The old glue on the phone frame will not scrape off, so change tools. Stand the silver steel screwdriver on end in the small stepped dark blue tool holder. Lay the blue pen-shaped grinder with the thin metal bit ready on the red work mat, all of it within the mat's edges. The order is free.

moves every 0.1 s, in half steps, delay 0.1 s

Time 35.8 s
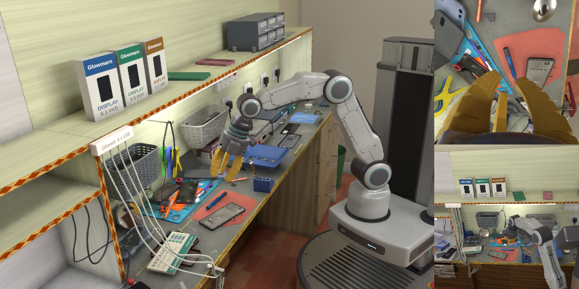C523 R493644527459591494576530442031e583582540

hold
hold
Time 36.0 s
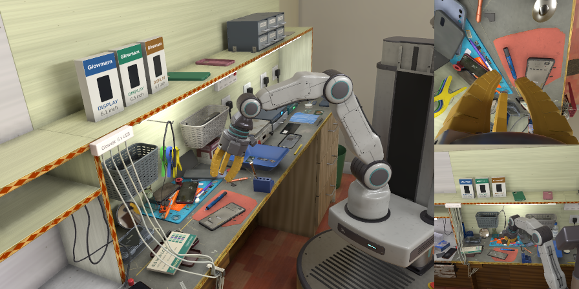C523 R493644527459591494576530442031e583582540

hold
hold
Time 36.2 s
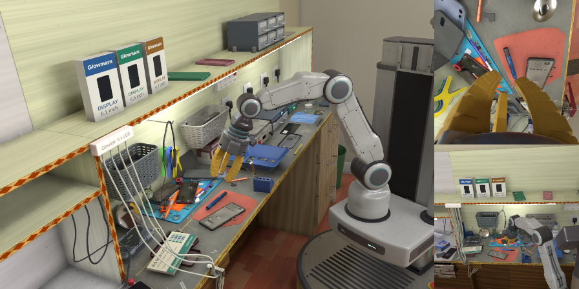C523 R493644527459591494576530442031e583582540

hold
hold
